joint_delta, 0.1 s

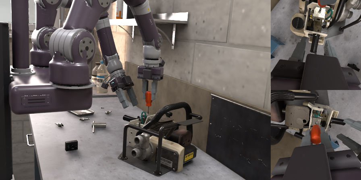R joints -28 26 29 86 -1 39 166, 431 6 1125, 1 0 -100, -67 74 -1, 25. L joints 5 1 73 88 81 34 -148, 392 98 1073, 22 -53 -82, -92 -38 0, 50. Torso joints 910. Base. Camera -171 -1049 1394, 44 87 -20, 89 -44 5

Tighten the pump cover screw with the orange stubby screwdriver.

R500503502499500497511475 L500500499500499500501500 B500500500
